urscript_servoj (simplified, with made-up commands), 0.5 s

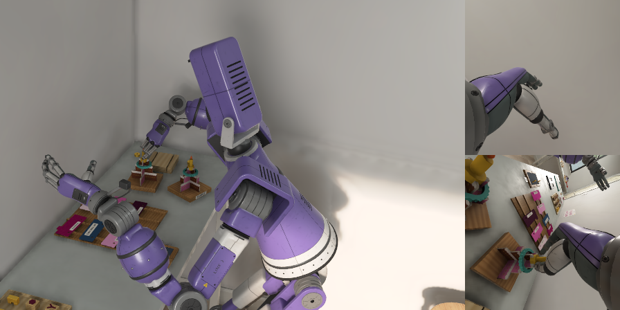R joints -12 64 52 104 110 -72 -99, 396 -457 129, 53 -9 -85, 19 98 2, 11, tips 15 28 124, 15 65 125, 7 44 68, -10 40 63. L joints 57 27 2 122 63 -42 74, 549 133 412, 28 -95 17, -93 -31 -22, 96, tips 15 12 123, 21 -106 124, 4 -106 125, -13 -107 122. Torso joints 406. Base. Camera 255 1474 1166, -9 -88 -47, -100 5 8
right: servoj([-0.2056, 1.1127, 0.8991, 1.8135, 1.9223, -1.2545, -1.7269])
right: rq_move(225)
right: set_thumb([0.015, 0.028, 0.124])
right: set_index([0.015, 0.065, 0.125])
right: set_middle([0.007, 0.044, 0.068])
right: set_ring([-0.010, 0.040, 0.063])
left: servoj([0.9871, 0.4681, 0.0263, 2.1216, 1.0994, -0.7270, 1.2932])
left: rq_move(0)
left: set_thumb([0.015, 0.012, 0.123])
left: set_index([0.021, -0.106, 0.124])
left: set_middle([0.004, -0.106, 0.125])
left: set_ring([-0.013, -0.107, 0.122])
set_torso([0.406])
set_base([0.000, 0.000, 0.0000])

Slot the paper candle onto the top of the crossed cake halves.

right: servoj([-0.2025, 1.1196, 0.9242, 1.8186, 1.9260, -1.2752, -1.7063])
right: rq_move(224)
right: set_index([0.015, 0.066, 0.125])
right: set_middle([0.007, 0.042, 0.073])
right: set_ring([-0.010, 0.040, 0.066])
